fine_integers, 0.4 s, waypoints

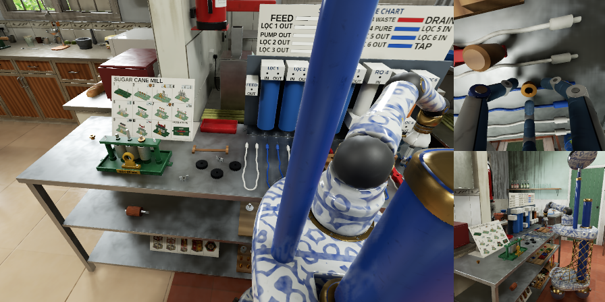R 508 -438 26, 0 -1 -100, 77 -64 0, 44, tips 0 -30 146, 26 15 147, -26 15 146. Base. Camera -345 244 649, 80 8 -59, 10 -99 0
50774,-43844,2599,28408,13288,-86,4372,0,-2977,14647,2595,1539,14666,-2561,1493,14622,0,0,0

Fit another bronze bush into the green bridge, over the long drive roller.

50800,-43814,2260,28399,13273,-64,3804,0,-2577,14647,2295,1289,14666,-2261,1343,14622,0,-16,0
